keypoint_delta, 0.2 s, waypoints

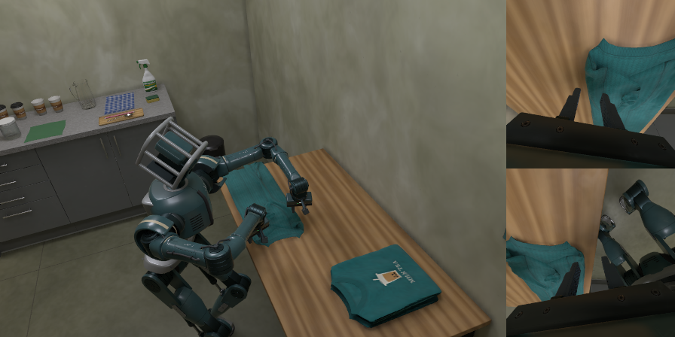R -109 1175 1206, -14 94 32, -81 8 -57, 40. L 97 1178 1368, -1 93 36, -100 -1 0, 37. Base. Camera 2095, -5 56 83, 100 10 0

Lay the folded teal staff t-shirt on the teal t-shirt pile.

R503515521500494510494493519 L509515493484492508492494519 B500500500
